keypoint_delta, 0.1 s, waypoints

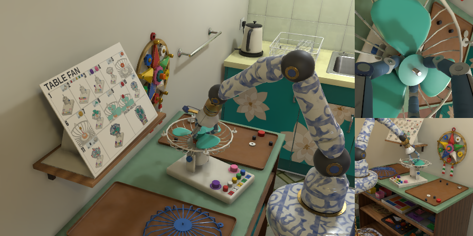R 110 801 1376, -20 87 45, 64 -23 73, 44, tips 0 -33 146, 24 12 145, -27 15 146. Base. Camera 1007, 1 47 88, 100 -2 0

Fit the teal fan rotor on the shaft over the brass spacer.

R501500499507495513489503491t500504499i499499500m504496499 B500500500
